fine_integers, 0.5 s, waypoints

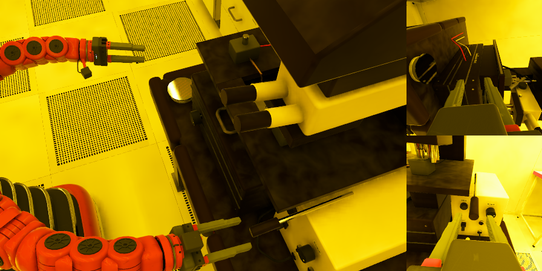R 672 -515 267, 95 0 -31, 0 -100 0, 44. L 620 109 202, 95 -26 -15, 15 -4 99, 36. Camera 522 -705 995, 19 51 -84, 94 -34 0
67182,-51539,26750,-25385,73,-18495,4399,61984,10909,20163,14467,11123,9498,3600

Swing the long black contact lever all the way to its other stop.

72499,-51537,24894,-25438,30,-18475,3474,62025,10899,20145,14467,11123,9497,3600
